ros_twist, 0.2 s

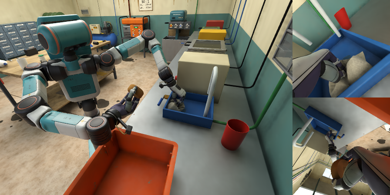R 477 255 284, -45 69 57, -52 31 -79, 60, tips 15 11 122, 21 86 123, 4 87 123, -12 82 120, -28 82 106. L 350 567 34, 3 -4 -100, -77 -64 0, 0, tips 15 -41 123, 22 -53 121, 4 -47 123, -12 -47 120, -28 -49 106. Camera 958 119 596, -77 29 -56, 38 93 -4

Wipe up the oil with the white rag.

right_twist: {linear: {x: -0.004, y: -0.009, z: 0.001}, angular: {x: 0.00, y: 0.00, z: 0.00}}
right_gripper: {position: 0.046}
right_thumb: {thumb_x: -0.006, thumb_y: 0.000, thumb_z: 0.000}
right_index: {index_x: -0.005, index_y: -0.002, index_z: -0.001}
right_middle: {middle_x: 0.000, middle_y: 0.000, middle_z: 0.000}
right_ring: {ring_x: 0.000, ring_y: 0.000, ring_z: 0.000}
right_little: {little_x: 0.000, little_y: 0.000, little_z: 0.000}
left_twist: {linear: {x: 0.069, y: -0.112, z: -0.002}, angular: {x: 0.00, y: 0.00, z: -0.02}}
left_gripper: {position: 0.000}
left_thumb: {thumb_x: 0.000, thumb_y: 0.000, thumb_z: 0.000}
left_index: {index_x: 0.000, index_y: 0.000, index_z: 0.000}
left_middle: {middle_x: 0.000, middle_y: 0.000, middle_z: 0.000}
left_ring: {ring_x: 0.000, ring_y: 0.000, ring_z: 0.000}
left_little: {little_x: 0.000, little_y: 0.000, little_z: 0.000}
